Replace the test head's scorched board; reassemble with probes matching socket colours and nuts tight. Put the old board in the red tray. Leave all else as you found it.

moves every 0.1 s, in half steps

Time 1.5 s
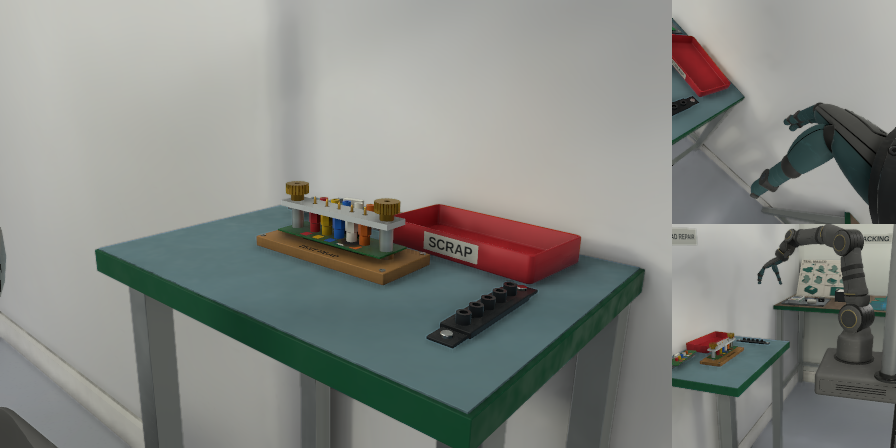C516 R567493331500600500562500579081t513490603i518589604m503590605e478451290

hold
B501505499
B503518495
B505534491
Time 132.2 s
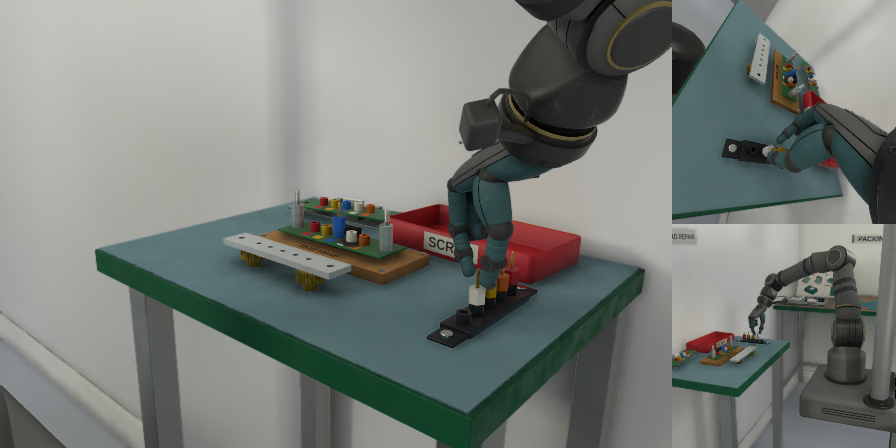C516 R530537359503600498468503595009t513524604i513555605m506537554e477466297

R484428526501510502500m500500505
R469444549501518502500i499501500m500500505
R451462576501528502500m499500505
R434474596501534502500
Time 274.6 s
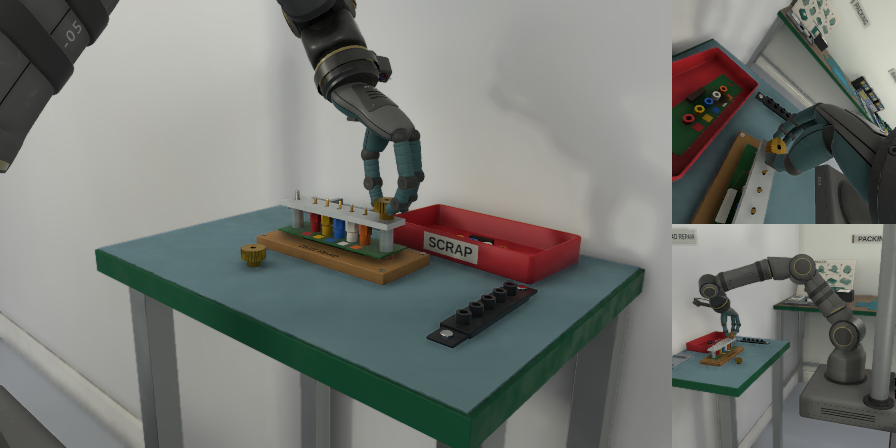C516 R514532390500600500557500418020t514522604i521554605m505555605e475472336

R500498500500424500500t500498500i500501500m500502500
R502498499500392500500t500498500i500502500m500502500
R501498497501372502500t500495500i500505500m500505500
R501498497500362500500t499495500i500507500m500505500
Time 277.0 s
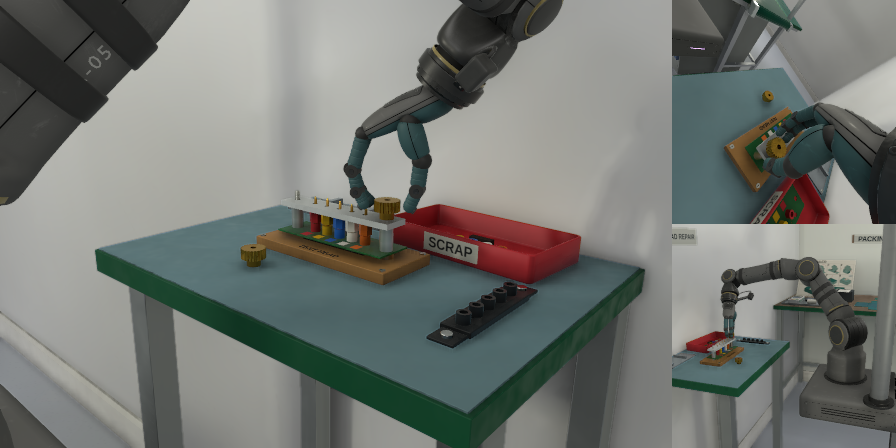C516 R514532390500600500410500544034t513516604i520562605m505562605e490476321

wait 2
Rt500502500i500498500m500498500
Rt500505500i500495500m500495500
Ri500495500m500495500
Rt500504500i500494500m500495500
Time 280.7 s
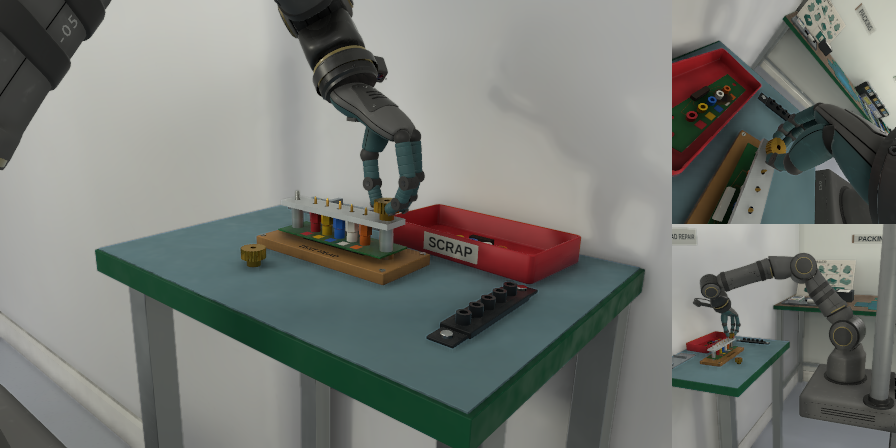C516 R514532390500600500558500419018t513523604i521553606m505554605e474471335

R499498498500512500500
R500498500
hold
Ri498492498m500494498
R500498500500496500500t500506499i499496499m500497499
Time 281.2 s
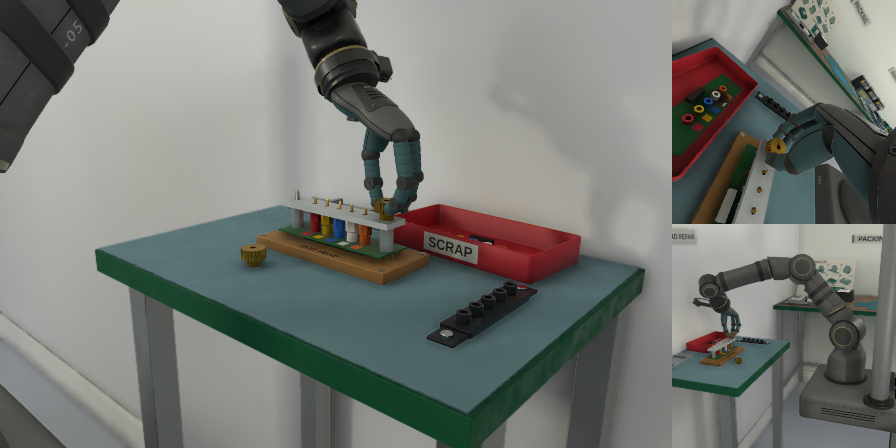C516 R514532390500600500556500417019t514523604i521554606m505554605e475472336

R500496500500490500500t500499500i500500499m500500499
R502496499500466500500i500501500m500501500
R502496499500432500500t500498500i500501500m500501500
R501498497500398500500t500498500i500502500m500502500e460448428
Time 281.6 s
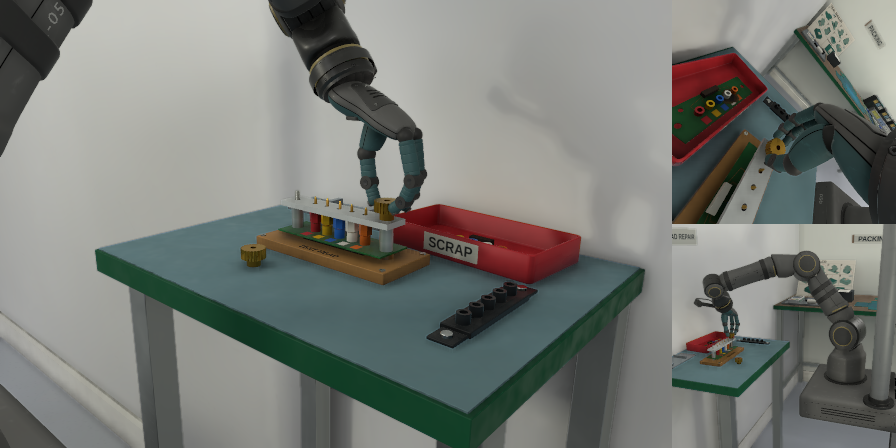C516 R514531390500600500574500433023t514520605i521556606m505556606e473469333

R499498498500374500500t500497500i500503500m500503500
R499500498500364500500t500495500i500507500m500506500
R499500498500360500500t499496500
R499502498500366500500t499498500i499503500
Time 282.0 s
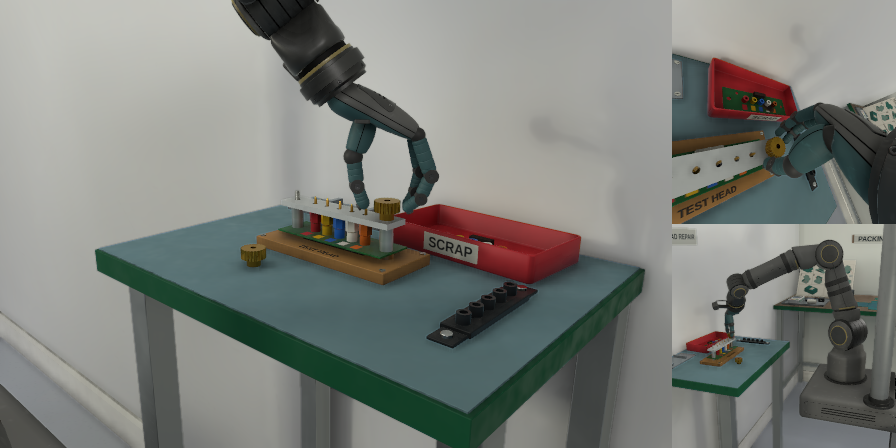C516 R514532390499600499600501505033t513516605i521562606m505561605e462460319

R500500500501380502500
R503498501503392501500
R505496502503402501500
R505496502504406498500
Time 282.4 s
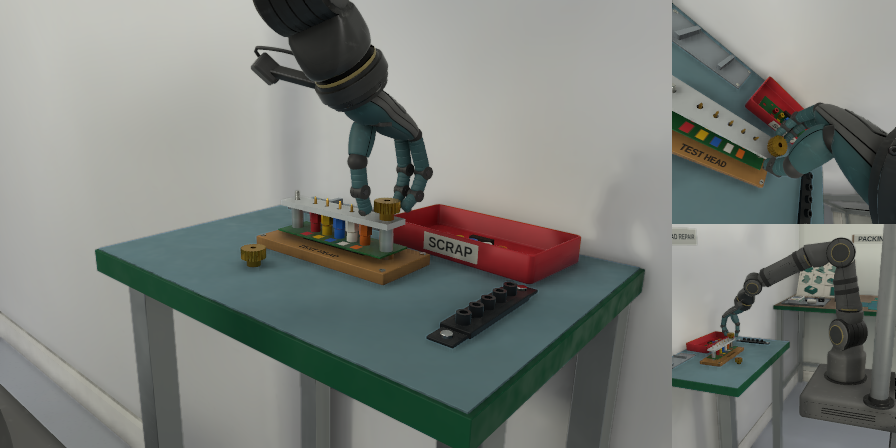C516 R513532390498600499577502563034t513516605i520562606m505562606e451458313

R504496500504408498500
R504498500502404499500
R504498503502392499500
R502498504502380499500
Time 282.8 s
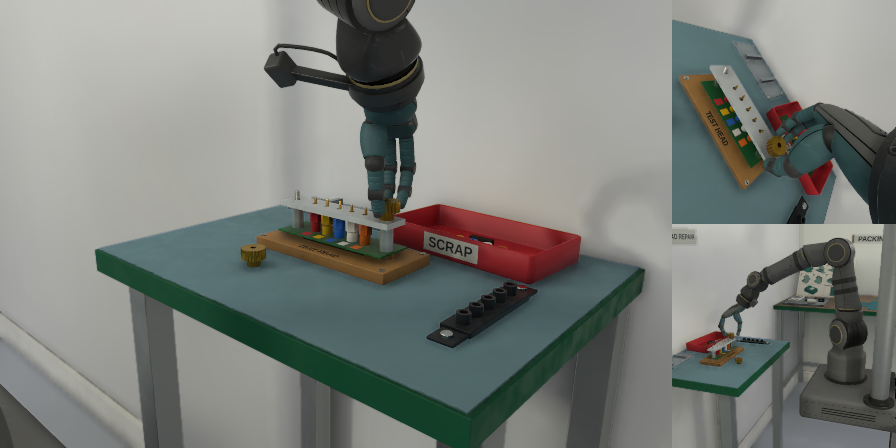C516 R514532390500600499531501595034t513516605i520562606m505562606e455458312

R500498504503368501500
R501498502503362501500e626542502
R501498502503358501500
R504498498503360501500
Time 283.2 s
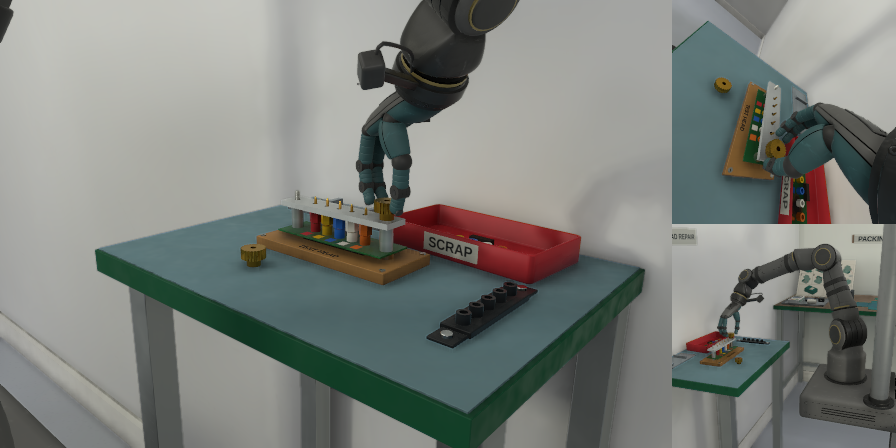C516 R514531390500600500453500588034t513516605i520562606m505562606e474464313

R504500498500366500500
R501502497500386500500
R502502499500426500500
hold
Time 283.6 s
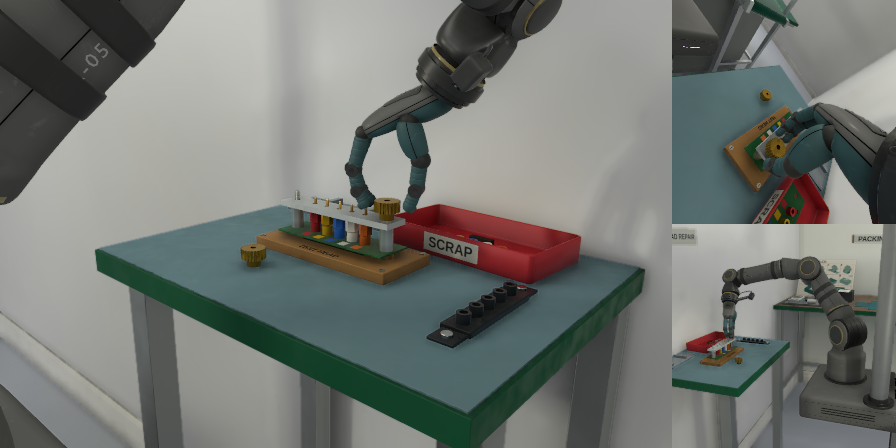C516 R514532390500600500411500546034t513516605i520562606m505562606e490476320

hold
hold
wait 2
Rt500502500i500498500m500498500
Rt500506500i500494500m500494500
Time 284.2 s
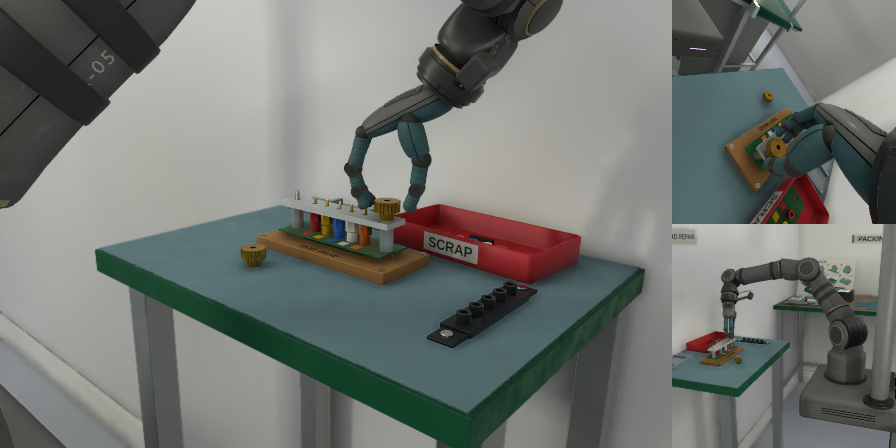C516 R514531390500600500410500544032t513517605i520561606m505561606e490476320

Rt500506500i500494500
Rt500505500i500493500m500494500
Rt500505500i500493500m500494500
Rt499500500i500498500m500497500
Rt500505499i500497499m500498499
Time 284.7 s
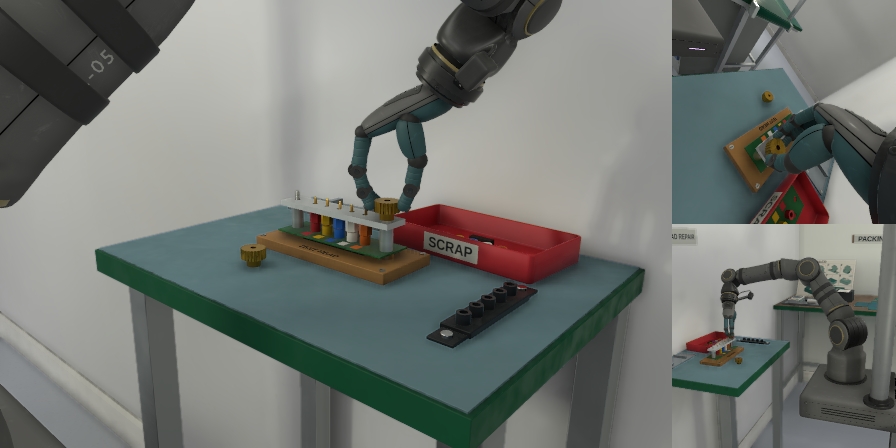C516 R514531390500600500410500544021t513521605i520555606m505555606e490476320

Rt501510497i499495498m500496498
Rt501514496i499492497m500494497
R500500500500526500500
R500498500500564500500t501514496i499491497m500493497
R499498498500598500500i498492498
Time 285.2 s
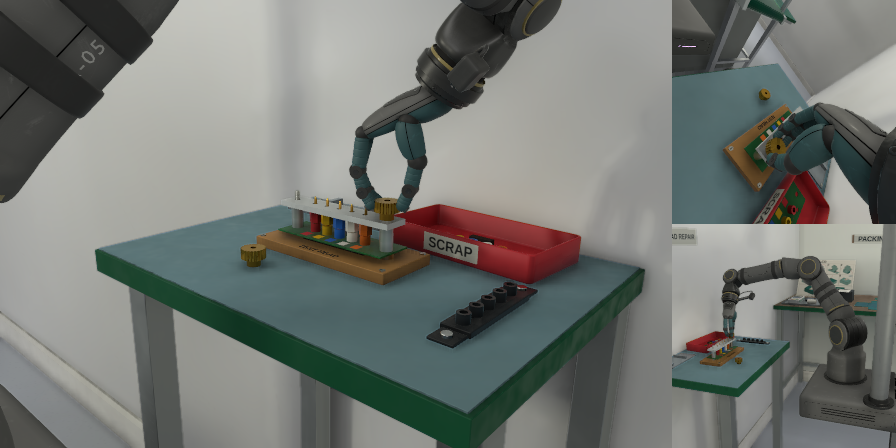C516 R514532390500600500417500555019t512523604i521554605m505554605e488474318

R499498498500618500500t502514496
R500500500500624500500
R502500499500628500500
R502500499500628500500
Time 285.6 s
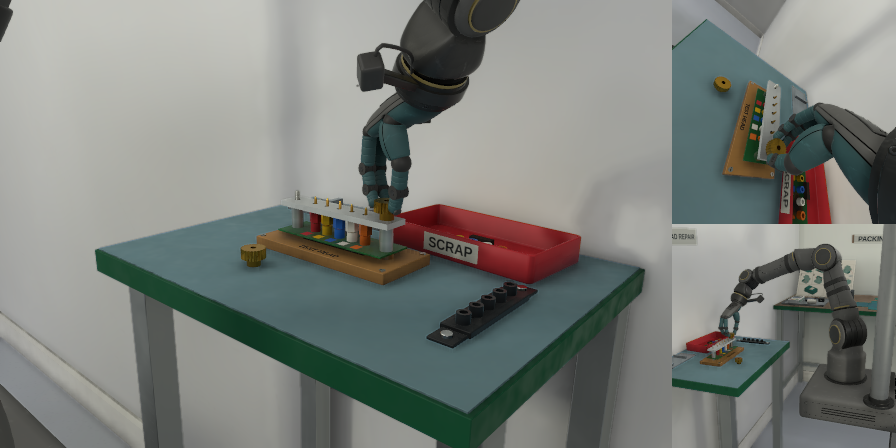C516 R514532390500600500472500596019t512523604i520554606m505554605e472463312

R501500497500628500500
R501500497500620500500
R501500497500608500500
R501500497500596500500
